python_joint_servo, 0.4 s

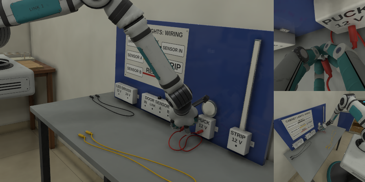R joints 37 62 83 -101 -44 -120, 699 -274 874, 65 36 -67, -66 -16 -73, 16, tips 0 -7 148, 12 -3 148, 14 18 146, -11 15 146, -12 -2 148. Torso joints 752. Base. Camera -113 -912 1301, 62 73 -29, 77 -64 5
arm.servo_j([0.653, 1.082, 1.440, -1.771, -0.768, -2.096])
arm.gripper.move(0.016)
arm.move_thumb(0.000, -0.007, 0.148)
arm.move_index(0.012, -0.003, 0.148)
arm.move_middle(0.014, 0.018, 0.146)
arm.move_ring(-0.011, 0.015, 0.146)
arm.move_little(-0.012, -0.002, 0.148)
torso.move(0.752)
base.move(0.000, 0.000, 0.000)

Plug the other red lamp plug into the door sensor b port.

arm.servo_j([0.676, 1.220, 1.202, -1.937, -0.806, -2.121])
arm.gripper.move(0.012)
arm.move_thumb(0.000, 0.000, 0.147)
arm.move_index(0.001, 0.000, 0.148)
arm.move_middle(0.013, 0.018, 0.146)
arm.move_ring(-0.011, 0.015, 0.147)
arm.move_little(-0.001, 0.000, 0.147)
